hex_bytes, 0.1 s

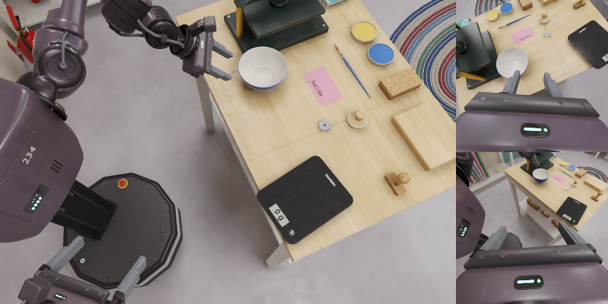R -222 588 53, 28 62 73, 95 -9 -29, 110. L -29 707 514, 64 76 9, -6 17 -98, 50. Camera 935, -3 93 37, 100 4 0

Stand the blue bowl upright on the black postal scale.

8008018008008008000007D080190387480E78B8CA
